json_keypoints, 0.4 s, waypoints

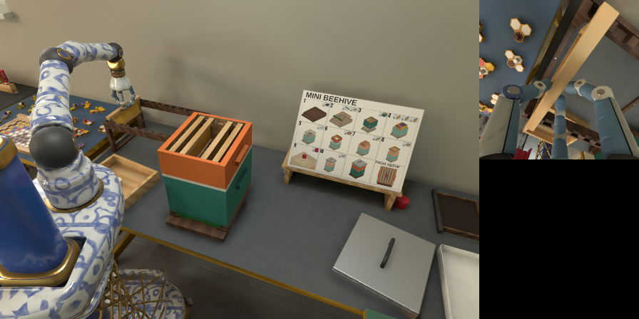R 681 35 194, 2 5 -100, -38 -92 -5, 20, tips 0 -21 146, 14 10 145, -13 10 145. Base. Camera -601 -478 884, 78 -1 -62, -1 -100 0
{"arm": {"points": [679.2, 29.8, 313.7, 688.7, 53.9, 194.8, 673.4, 16.5, 192.9], "thumb": [0.0, -21.2, 146.3], "index": [13.9, 9.8, 144.7], "middle": [-13.3, 9.8, 145.0]}, "base": [0.0, 0.0, 0.000]}

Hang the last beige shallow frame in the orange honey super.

{"arm": {"points": [671.9, 23.4, 399.0, 678.5, 40.0, 279.7, 669.5, 18.0, 278.5], "thumb": [0.0, -12.1, 143.3], "index": [6.9, 3.8, 141.7], "middle": [-6.3, 3.8, 141.8]}}
